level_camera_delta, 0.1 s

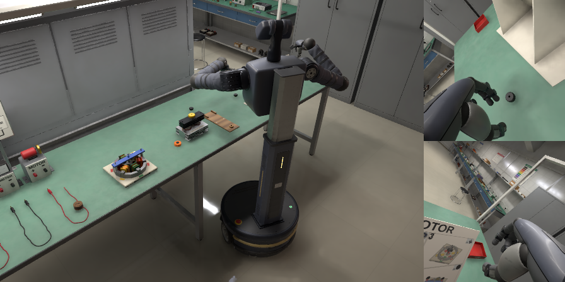R 592 894 2254, 6 89 45, -15 -44 89, 22, tips 15 21 124, 15 73 126, 6 43 74, -10 41 66, -21 39 59. L 140 1119 2201, -9 100 0, -71 -6 -70, 40, tips 15 -19 124, 24 -74 125, 6 -74 126, -10 -40 66, -21 -39 60. Base. Camera 1997, 0 59 81, 100 -1 0

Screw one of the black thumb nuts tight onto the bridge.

R500500500500500500499t500499500i500500500m500500500r500500500l500500499 L531511518500503493499t500500500r500500500l500500500 B500500500
